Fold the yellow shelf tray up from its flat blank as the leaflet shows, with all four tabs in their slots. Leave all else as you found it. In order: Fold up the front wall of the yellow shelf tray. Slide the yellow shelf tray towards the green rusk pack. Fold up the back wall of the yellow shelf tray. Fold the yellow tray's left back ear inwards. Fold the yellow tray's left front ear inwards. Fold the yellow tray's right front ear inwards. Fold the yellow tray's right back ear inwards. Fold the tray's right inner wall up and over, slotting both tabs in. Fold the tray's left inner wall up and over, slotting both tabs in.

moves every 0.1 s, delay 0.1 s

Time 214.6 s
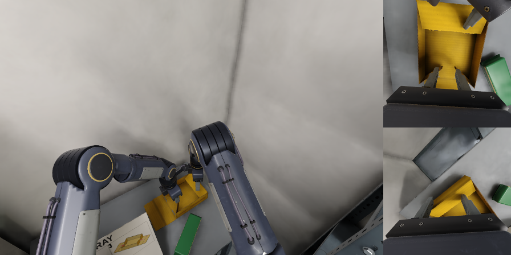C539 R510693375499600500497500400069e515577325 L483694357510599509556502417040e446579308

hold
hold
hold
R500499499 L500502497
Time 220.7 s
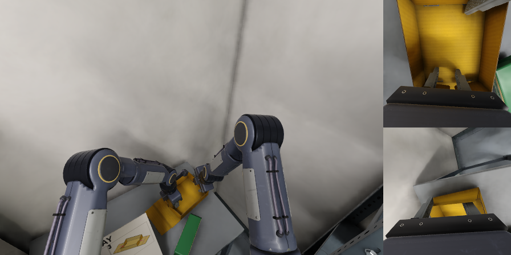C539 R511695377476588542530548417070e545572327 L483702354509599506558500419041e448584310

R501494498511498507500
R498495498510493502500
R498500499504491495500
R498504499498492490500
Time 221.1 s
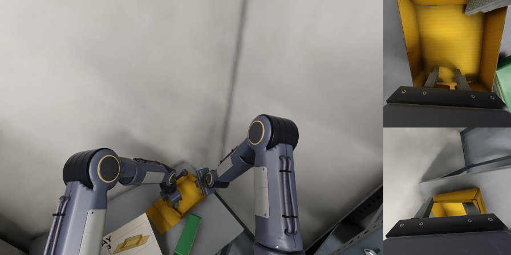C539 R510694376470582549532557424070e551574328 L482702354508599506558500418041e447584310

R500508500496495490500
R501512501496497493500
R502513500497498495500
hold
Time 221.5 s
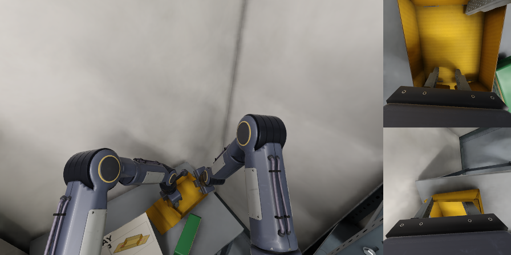C539 R510695377474585545540552425070e544573328 L482702355509599506558500419041e447584311

R502511500
hold
R502509500496500496500
R500500499492501494500
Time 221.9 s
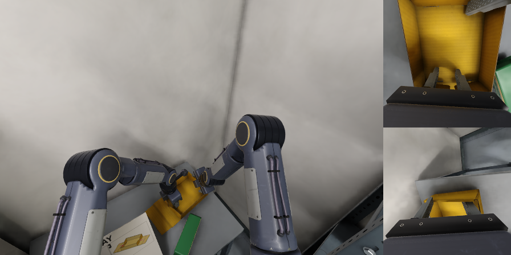C539 R510695377475585546540552425070e544573328 L482702355509599506558500419041e447584311

R497491498488502493500 L499507498
R490487490484500492500 L498498498
R485490483482496492500 L498486497500500500460
R488504483482493492500 L499469493499494502500
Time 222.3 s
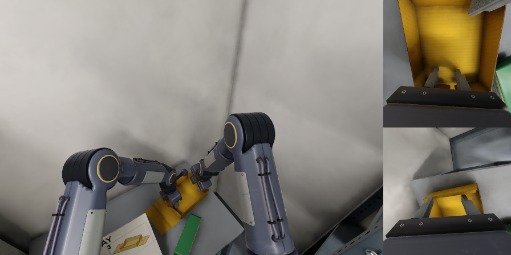C540 R507691372483595527545532417070e532567321 L482700354508599505558500419041e447582308

R494519490482493492500e478521512 L498460486497488504500
R498524496482494493500 L485469478495490506500
R498521498483494494500 L468484471494496506500
R500516499488496495500 L461501467495499506500
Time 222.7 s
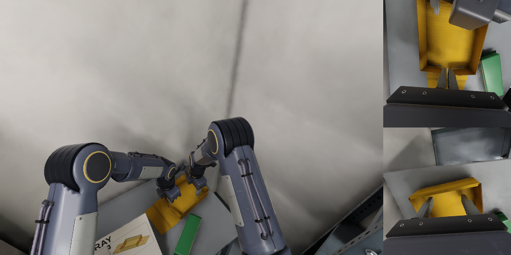C540 R505699370490599504554508416070e526574325 L478688347502600501568500426000e448573303

R500512498493498497500 L461514465496501505500
R500508498 L463522465496503504500
R501509498 L465524468497505503500
L475524477498504502500
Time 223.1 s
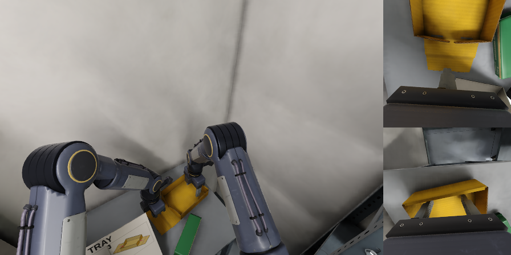C539 R505702371494600495557500417069e524581329 L460695332494600495565500424000e442570300

L486521486
L494513494
hold
L500500500
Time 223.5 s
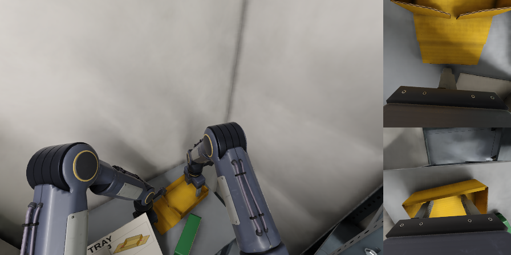C539 R505702371494600495556500417069e524581329 L456701329494600495564500423000e441572302

hold
L500500500500499500500
L501502501500494500500
L503505503500490501500
L506504506500492501500
L507501507
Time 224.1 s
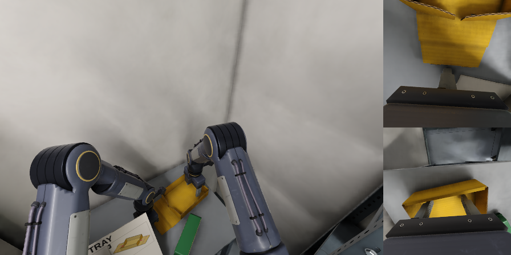C539 R505702371494600495556500417069e524581329 L456702329493600494570500429000e443574304

L508501507
L505501504500500499500
L503500501496499495500
L503498501492499491500
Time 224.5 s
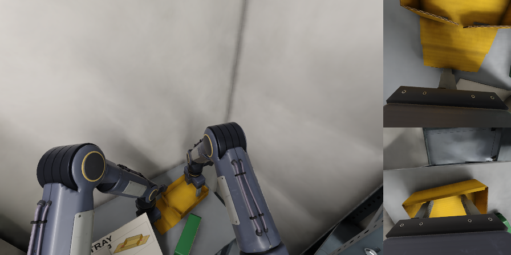C539 R505702371494600495557500417069e524581329 L458702331494599492571499430000e441575304

L503497502490499489500
L503497502491500490500
L503495502495504493500
L503494503500508496500
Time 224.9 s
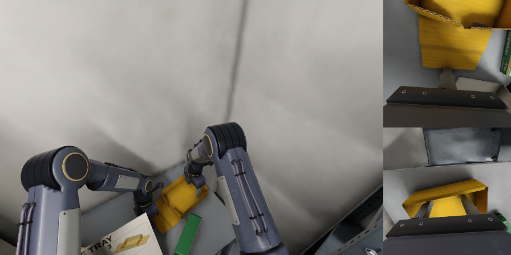C539 R505702371494600496557500418069e524581329 L458701331507597478570480432000e430580306

L504491504508507501500
L505489505514503504540
L508487506518498503540
L510487508518495499540
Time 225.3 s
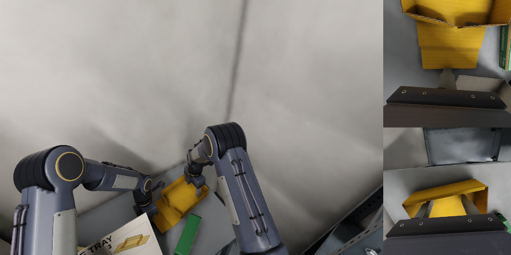C539 R505702371494600496556500417069e524581329 L458698332502599489566490425000e435573302

L510489511516494495540
L509493511512495492540
R500509496 L510502513509497492539
L513510512508499492500
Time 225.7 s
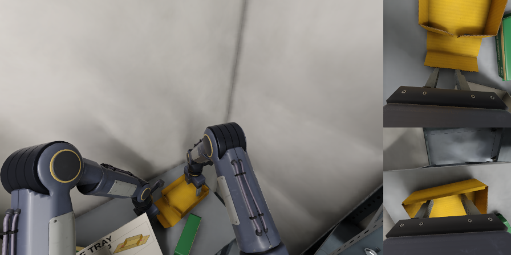C539 R505702372494600496557500418069e524581329 L461694336509599509571500430053e435569298

L511515508505500495500
L506515504502500496500
L503508502496499494500
L503505502491498491500
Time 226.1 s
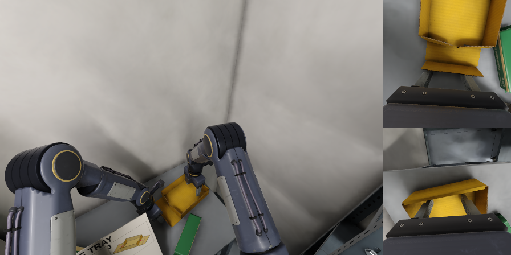C539 R505702372494600496557500418069e524581330 L465699339518597514571497429070e428574302

L504501505488499490500
L505496508488500490500
L506488508487499490500
L508479507486497490500
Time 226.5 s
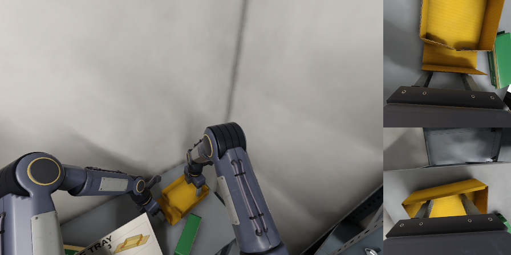C539 R505702372494600496557500418069e524581329 L466699340530595498569477432070e417583302

L511477509484495490500
L513479511484493491500
L514486511483492493500
L514492511483491495500
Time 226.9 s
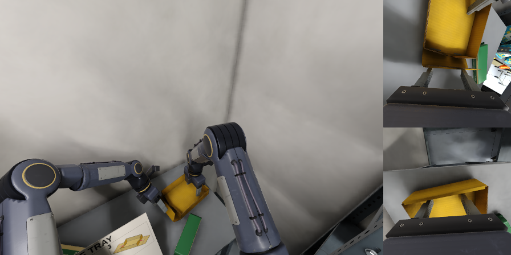C539 R505702371494600496557500418069e524581329 L470691343543588480569454444070e413589304

L514496509486488501500
L513498508490486507500
L511499505496487512500
L509501503501489515500
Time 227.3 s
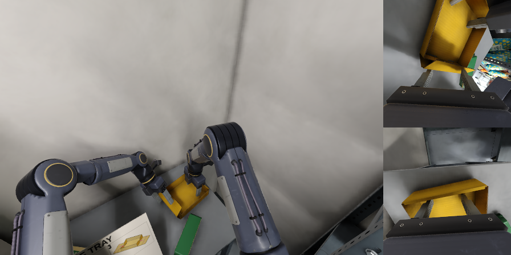C539 R505702371494600496557500418069e524581329 L476689348545584471579447468070e421592309

L507502502506491517500
L506503501508493516500
L503502500506497510500
L501501499502499504500
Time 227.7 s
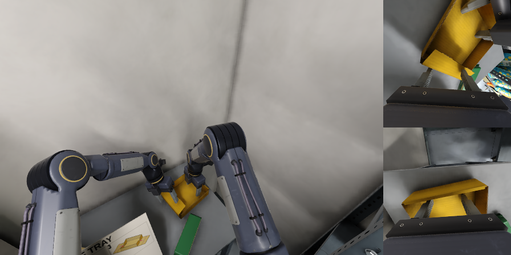C539 R505702371494600496557500418069e524581329 L479690349528594482592468475070e432583308

hold
hold
R500508497497500502500 L501503501503499507500
R501508498495500504500 L503505502507498513500
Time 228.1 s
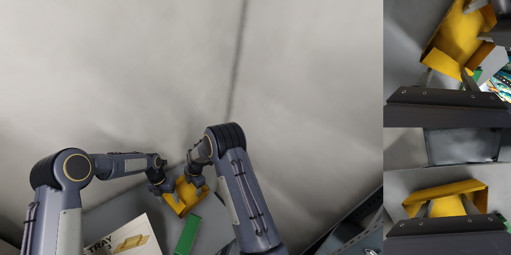C539 R505702371494600496557500418069e525581329 L478690349526595483592470476070e434582308

L504506502509497516500
L503506501509497516500
L502506501510496515500
L502506500510496515500
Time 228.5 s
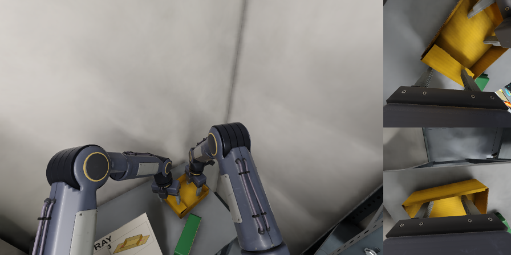C539 R505702372490599493557499418069e527582331 L480692350505600497597494477070e451576305

L501506500510498515500
L501505499511500516500
L500504499510502515500
L498503498509504515500
